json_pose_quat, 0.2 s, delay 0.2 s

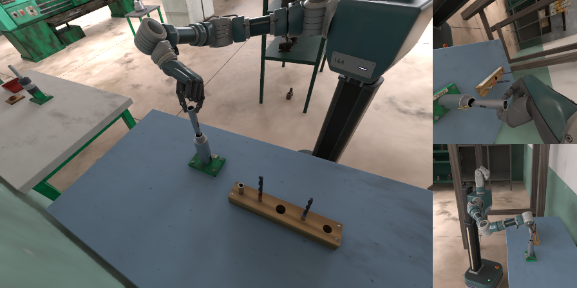R 599 -187 1065, 37 32 -87, -62 79 2, 10, tips 15 30 124, 15 64 125, 7 45 63, -10 43 56, -22 42 51. Base. Camera 788 265 1431, -32 -58 -75, -79 60 -13
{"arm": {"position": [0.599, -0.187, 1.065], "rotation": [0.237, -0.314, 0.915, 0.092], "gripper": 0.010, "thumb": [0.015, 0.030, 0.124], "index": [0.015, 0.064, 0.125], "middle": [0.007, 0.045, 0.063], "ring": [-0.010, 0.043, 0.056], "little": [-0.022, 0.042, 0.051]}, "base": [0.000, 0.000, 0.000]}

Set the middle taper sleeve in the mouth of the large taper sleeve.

{"arm": {"position": [0.600, -0.187, 1.056], "gripper": 0.000, "thumb": [0.016, 0.045, 0.119], "index": [0.017, 0.050, 0.121]}}
